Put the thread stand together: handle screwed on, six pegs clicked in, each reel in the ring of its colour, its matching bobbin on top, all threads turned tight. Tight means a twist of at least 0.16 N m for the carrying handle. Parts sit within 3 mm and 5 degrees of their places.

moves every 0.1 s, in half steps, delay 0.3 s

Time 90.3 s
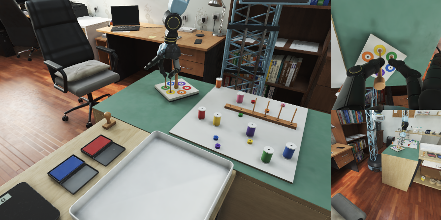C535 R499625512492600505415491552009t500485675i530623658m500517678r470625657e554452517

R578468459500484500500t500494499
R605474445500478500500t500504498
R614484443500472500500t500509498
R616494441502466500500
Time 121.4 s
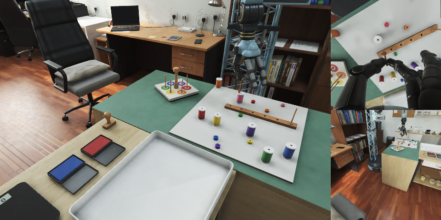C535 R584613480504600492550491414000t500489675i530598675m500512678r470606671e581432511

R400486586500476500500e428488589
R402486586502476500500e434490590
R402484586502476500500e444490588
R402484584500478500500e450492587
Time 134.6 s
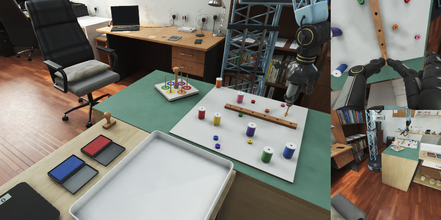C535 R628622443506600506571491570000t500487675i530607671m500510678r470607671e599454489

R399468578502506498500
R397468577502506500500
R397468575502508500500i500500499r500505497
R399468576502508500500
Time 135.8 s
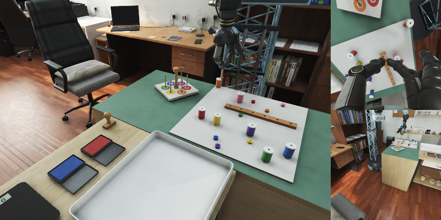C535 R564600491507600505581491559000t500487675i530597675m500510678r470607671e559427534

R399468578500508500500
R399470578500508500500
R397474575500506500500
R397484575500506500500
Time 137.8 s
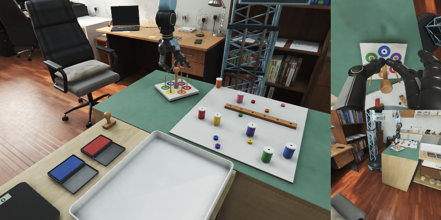C535 R503627537508600504588491547000t500487675i530599674m500509677r470608670e522453575

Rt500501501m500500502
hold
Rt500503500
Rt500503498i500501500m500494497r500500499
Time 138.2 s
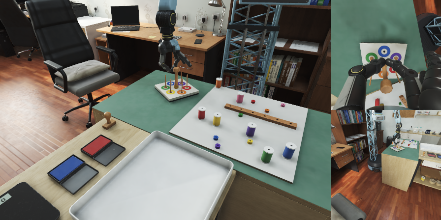C535 R503627537508600504588491547000t500487675i530619662m500509678r470620661e522453575

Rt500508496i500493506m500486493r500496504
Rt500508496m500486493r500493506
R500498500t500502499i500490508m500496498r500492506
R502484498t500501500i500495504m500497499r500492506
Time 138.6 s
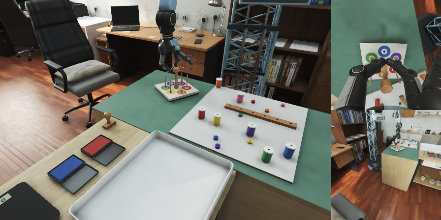C535 R503627537508600504588491547000t500488675i530625657m500508678r470623658e522453575

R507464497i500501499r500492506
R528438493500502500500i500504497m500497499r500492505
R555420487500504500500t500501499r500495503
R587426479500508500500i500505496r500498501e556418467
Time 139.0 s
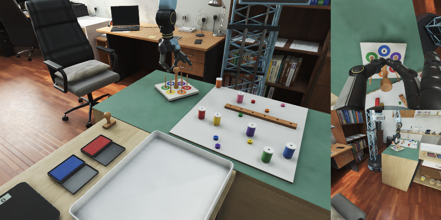C535 R503625537508600504588491547000t500488675i530611668m500508678r470615665e523452575

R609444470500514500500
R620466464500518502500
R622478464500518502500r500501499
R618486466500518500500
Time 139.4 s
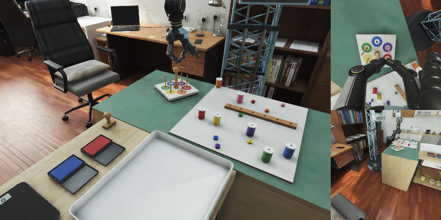C535 R517610534507600503590492543000t500488675i530613667m500508678r470609669e531437573

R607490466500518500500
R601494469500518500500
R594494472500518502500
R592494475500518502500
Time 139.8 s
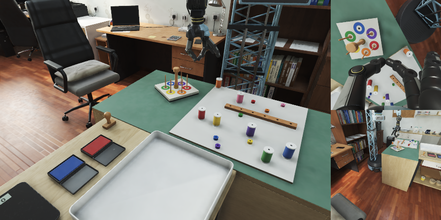C535 R542606526506600502595494530000t500488675i530612667m500508678r470610668e546426556

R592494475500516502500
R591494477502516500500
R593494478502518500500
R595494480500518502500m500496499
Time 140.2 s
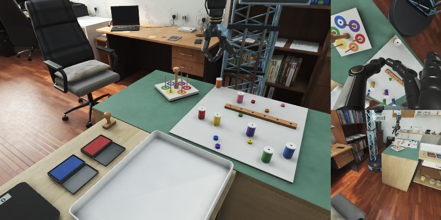C535 R564605520504600500599496516000t500488675i530612667m500508678r470610668e565421535

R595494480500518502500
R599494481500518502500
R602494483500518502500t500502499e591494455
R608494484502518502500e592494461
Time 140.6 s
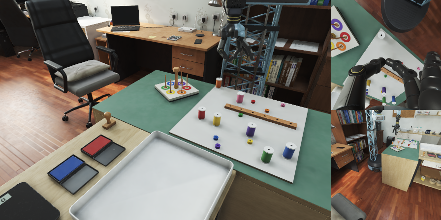C535 R582604516503600500600497504000t500487675i530612667m500508678r470610668e579419525

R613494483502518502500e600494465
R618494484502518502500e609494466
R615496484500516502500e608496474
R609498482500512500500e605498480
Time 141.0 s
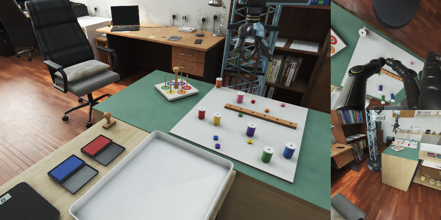C535 R606602512501600500599499489000t500487675i530612667m500507678r470610668e604417513

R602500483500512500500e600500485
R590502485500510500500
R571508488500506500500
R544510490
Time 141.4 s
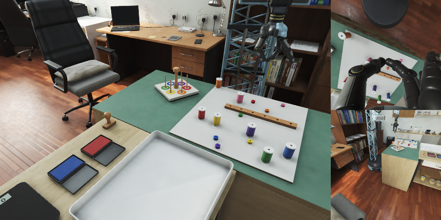C535 R630602508500600500598500478000t500487675i530612667m500507678r470610668e627417508

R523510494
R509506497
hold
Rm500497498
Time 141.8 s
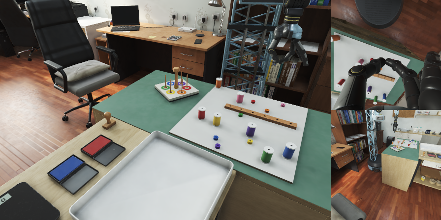C535 R641604506500600500597500475000t500487675i530612667m500507678r470610668e638419506

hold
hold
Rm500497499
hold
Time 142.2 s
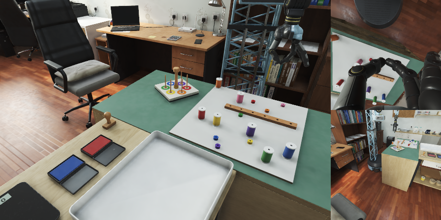C535 R641604506500600500597500476000t500487675i530612667m500507678r470610668e638419506

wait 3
B500500497
B500500491
B500500485
B500500480
B500500475
R498500502 B500500470
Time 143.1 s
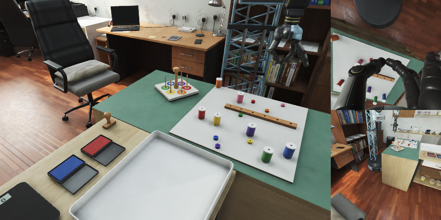C535 R639604506500600500597500474000t500488675i530612667m500508678r470610668e635419506

B500500465
B500500460
B500500455
R500500500500502500500 B500500450
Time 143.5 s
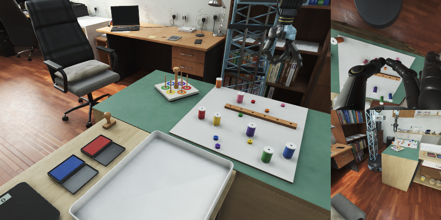C535 R632604506500600500595500468000t500488675i530612667m500508678r470610668e629419506

B500500446
R498500500 B500500442
B500500438
B500500434
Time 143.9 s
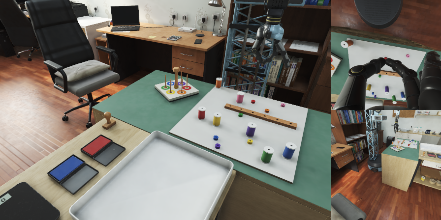C535 R616604508500600500589500453000t500488675i530612667m500508678r470610668e610419510

B500500431
B500500428
B500500425
B500500423
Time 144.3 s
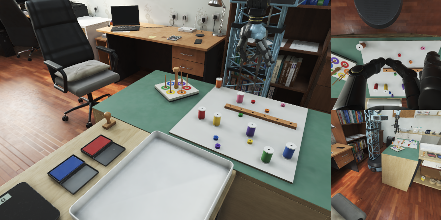C535 R599604513500600500580500440000t500488675i530612667m500508678r470610668e596419515

B500500421
R500500502 B500500419
B500500418
B500500417
